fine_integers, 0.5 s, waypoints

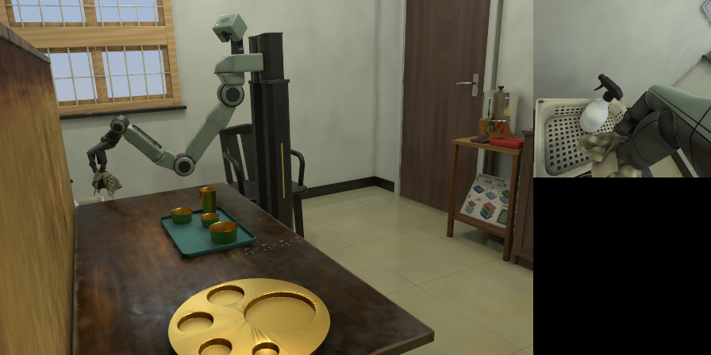R 715 -142 757, 9 0 -100, 72 -69 6, 0, tips 12 42 148, 31 57 149, 9 65 150, -13 52 68. Base. Camera 719 1914 1185, -37 -89 -25, -92 40 -5
71548,-14211,75697,28607,12142,1233,0,1235,4246,14826,3129,5746,14943,901,6488,15002,-1347,5201,6750,0,0,0

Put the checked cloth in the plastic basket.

78316,-26664,71812,30562,7245,106,9,2393,7962,13194,2542,4189,14155,649,4800,14081,-1346,5208,6751,-1,-2,3
